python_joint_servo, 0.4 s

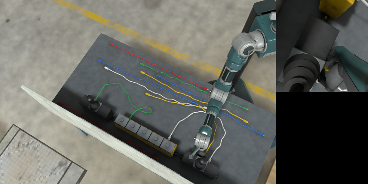R joints 22 21 33 75 10 -101 109, 508 -471 49, 59 38 -71, -57 -43 -70, 1, tips 15 36 105, 19 58 109, 6 45 63, -10 43 55, -22 41 51. Torso joints 782. Base. Camera 705 -775 1760, -39 1 -92, 23 97 -9
arm.servo_j([0.392, 0.358, 0.582, 1.312, 0.176, -1.758, 1.897])
arm.gripper.move(0.001)
arm.move_thumb(0.015, 0.036, 0.105)
arm.move_index(0.019, 0.058, 0.109)
arm.move_middle(0.006, 0.045, 0.063)
arm.move_ring(-0.010, 0.043, 0.055)
arm.move_little(-0.022, 0.041, 0.051)
torso.move(0.782)
base.move(0.000, 0.000, 0.000)

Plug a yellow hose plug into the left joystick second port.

arm.servo_j([0.349, 0.356, 0.572, 1.361, 0.201, -1.708, 1.883])
arm.gripper.move(0.000)
arm.move_thumb(0.016, 0.043, 0.101)
arm.move_index(0.020, 0.050, 0.104)
arm.move_ring(-0.010, 0.042, 0.056)
